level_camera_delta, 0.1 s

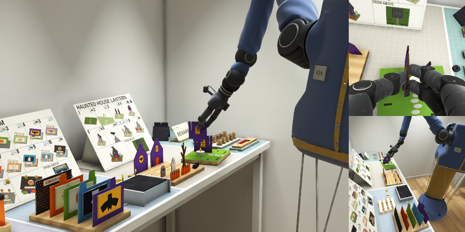R 114 407 2205, -51 80 31, 46 -5 89, 0, tips 0 -10 176, 15 10 178, -15 11 178. Base. Camera 551, 0 17 99, 100 0 0

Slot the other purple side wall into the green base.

R507538501502491503500t500511495i500489495m500490496 B500500500
